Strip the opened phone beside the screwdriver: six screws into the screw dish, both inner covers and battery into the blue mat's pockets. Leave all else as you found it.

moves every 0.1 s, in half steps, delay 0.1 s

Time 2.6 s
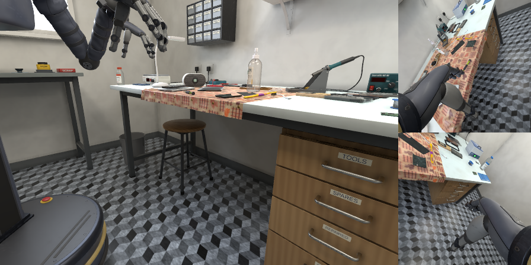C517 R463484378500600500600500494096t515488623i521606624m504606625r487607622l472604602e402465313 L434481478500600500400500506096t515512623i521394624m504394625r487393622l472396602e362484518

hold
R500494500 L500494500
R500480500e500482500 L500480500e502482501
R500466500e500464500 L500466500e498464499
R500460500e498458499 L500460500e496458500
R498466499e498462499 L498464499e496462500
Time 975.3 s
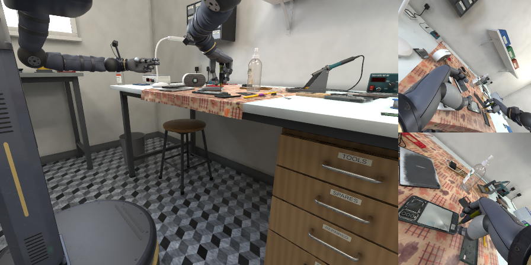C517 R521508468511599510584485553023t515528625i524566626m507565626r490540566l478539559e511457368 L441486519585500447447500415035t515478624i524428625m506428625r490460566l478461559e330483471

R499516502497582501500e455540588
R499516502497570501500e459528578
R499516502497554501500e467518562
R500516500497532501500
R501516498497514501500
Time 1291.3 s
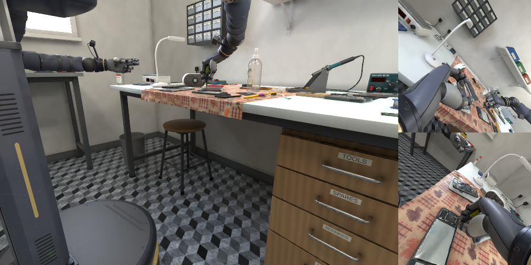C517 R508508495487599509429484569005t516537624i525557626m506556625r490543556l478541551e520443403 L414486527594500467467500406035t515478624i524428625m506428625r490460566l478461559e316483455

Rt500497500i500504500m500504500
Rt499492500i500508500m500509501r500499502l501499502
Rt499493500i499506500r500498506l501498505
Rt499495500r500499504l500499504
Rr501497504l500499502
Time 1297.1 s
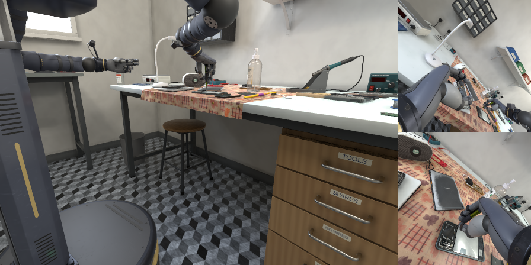C517 R506508495510598514571483569003t516537624i524554625m507556626r490542556l478542551e512460396 L414486528594500467467500406035t515478624i524428625m506428625r490460566l478461559e316483456

R503518495498460503500e519478470
R503518495499460502500e520476472
R504518493497460501500
R504518493497460501500t501516494m499490495r500501500
R503520495497462501500i498492497m499489495
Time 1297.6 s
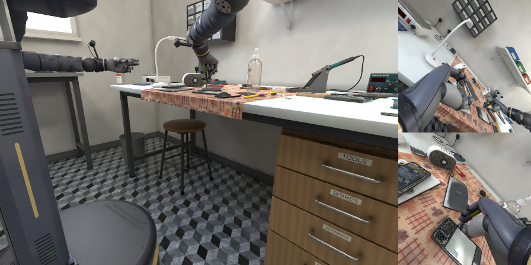C517 R507508495505599517540483590003t515537623i524554625m507557626r490542556l478542551e518453389 L414486527594500467467500406035t515478624i524428625m506428625r490460566l478461559e316483455

R503520495496462502500t501517494
R504520493496460502500
R503520495496460502500t500516494
R503520495497460501500
R503520495497460501500t500514495i498493498m499491495
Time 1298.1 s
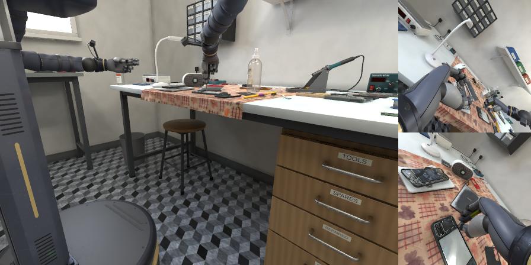C517 R507508495498599517504484599003t515537624i524553625m506556626r490543556l478542551e523443387 L414486527594500467467500406035t515478624i524428625m506428625r490460566l478461559e316483456

R506520494496462502500i498494498
R505520496497464501500t500513496e503484518
R505520496497466501500t500512496e494516510
R505520496497464501500m500493497
R505520496497460501500i499494498
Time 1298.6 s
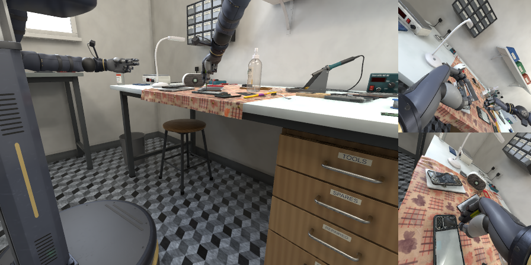C517 R507508494493599515470484594003t515537624i523554625m505555625r490543556l478542551e525436392 L414486527594500467467500406035t515478624i524428625m506428625r490460566l478461559e316483455

R505520496497460501500t499512496
R504520498497464501500
R504518498500468500500t499511496i498495498
R504518498500472500500t499510496m501494497
R503520499497476501500
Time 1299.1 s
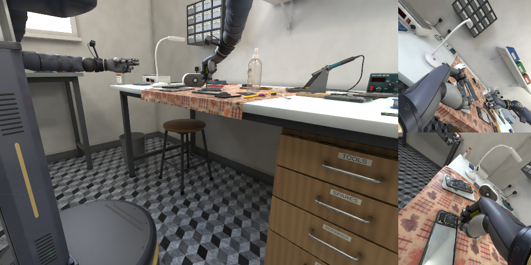C517 R508508494488599512441483579003t515537624i524554626m505556625r490543556l478542551e522442396 L414486527594500467467500406035t515478624i524428625m506428625r490460566l478461559e316483455

R503520499497480498500
R502518497498484499500t499513496i499494498m500493497
R502518497498488499500t499516494i498493497m499492496
Ri498492497m499491496
R502518497497498501500i498493497
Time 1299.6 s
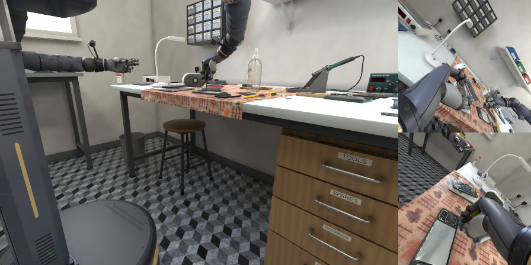C517 R508508495487599510430483569003t515537624i524554625m506556625r490543556l478542551e520444401 L414486527594500467467500406035t515478624i524428625m506428625r490460566l478461559e316483455

Rt500515495
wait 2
Rt500509497i499496499m500495498
Rt500502499i500499499m500499499
Rt500499500i500501500m500501500
Rt500498500i500502500m500502500
Rt500497500i500504500m500503500
